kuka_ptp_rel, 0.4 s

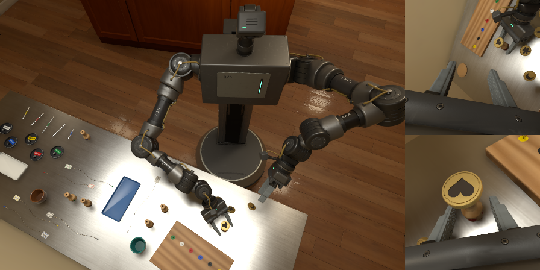R joints 64 27 -85 89 -23 -30 -98, 669 -49 16, 62 50 -60, 63 -78 1, 56. L joints 123 31 -115 118 -37 -17 -113, 593 75 297, 61 -48 -63, -67 11 -74, 54. Torso joints 767. Base. Camera 873 -79 1275, -46 -7 -88, -7 100 -4

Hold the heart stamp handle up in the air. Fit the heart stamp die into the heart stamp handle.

R: PTP_REL {A1 2.28, A2 4.24, A3 1.37, A4 8.56, A5 -4.91, A6 -3.01, A7 4.97}
